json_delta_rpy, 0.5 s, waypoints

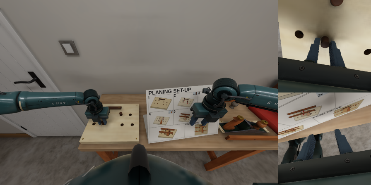R 353 -281 153, 1 0 -100, -1 -100 0, 45. L 416 220 51, 0 1 -100, 1 -100 -1, 23. Base. Head 0 41. Camera 113 0 555, 75 0 -66, 0 -100 0

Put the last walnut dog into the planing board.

{"right": {"position": {"x": 0.3, "y": -0.5, "z": 0.9}}, "left": {"position": {"x": 0.0, "y": 0.0, "z": 14.0}, "rotation": {"roll": -0.2, "pitch": 0.1, "yaw": 0.0}, "grip": 0.32}, "base": {"forward": 0.0, "left": -0.1, "turn_left": 0.0}, "head": {"pan": 0.0, "tilt": -0.6}}
